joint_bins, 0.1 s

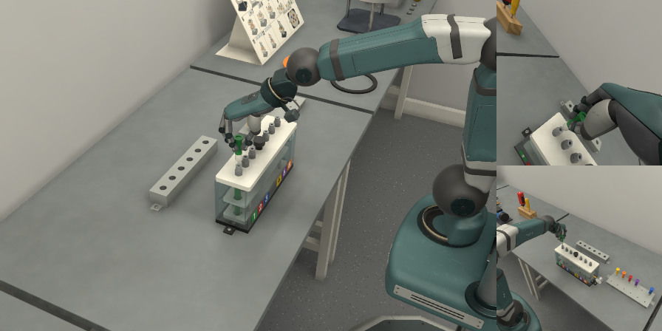R joints -18 -5 115 28 -1, 515 166 229, 8 1 -100, 94 33 8, 5, tips 15 36 124, 24 53 125, 6 59 125. Torso joints 472. Base. Camera 24 1015 938, 38 -69 -62, -87 -49 2

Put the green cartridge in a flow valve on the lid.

128 128 128 127 128 0 128 128 128 128 128 128 128 128 128 128 128 128 128
